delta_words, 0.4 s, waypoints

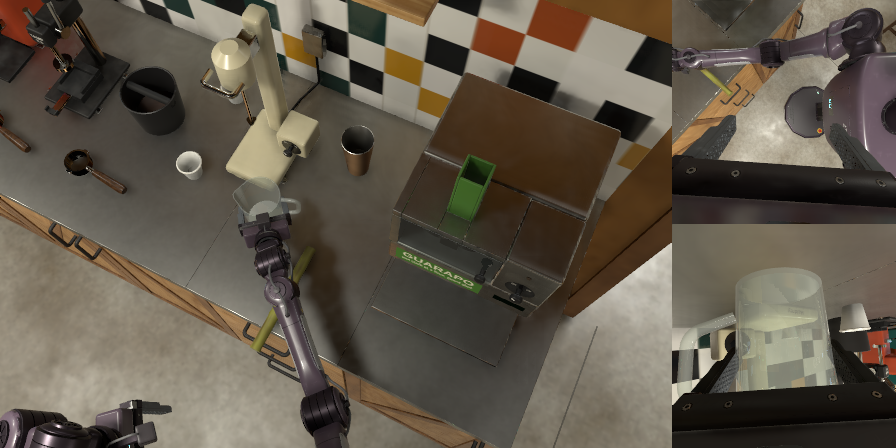R -249 1453 654, -21 42 88, -97 0 -24, 100. L -303 1000 42, 37 93 6, 18 -1 -98, 110. Camera 1547, -4 92 38, 100 4 0

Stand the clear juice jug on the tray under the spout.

R right 35 up 42 near 34 cw 4 close 10 L near 1 tipaway 0
